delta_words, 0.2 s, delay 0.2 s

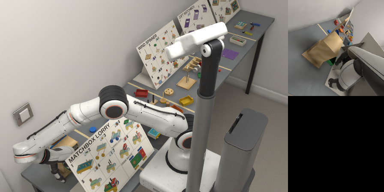R -369 1204 845, 21 96 -16, 58 1 81, 39, tips 22 25 177, 22 108 178, 9 62 105, -14 56 92, -30 55 84. Base. Camera 1279, -2 66 75, 100 2 0

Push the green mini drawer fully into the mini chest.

R left 21 up 6 away 17 tipaway 2 cw 1 tipleft 14 open 1t500500500i500500500m500500500r500501501l500500500 B500500500
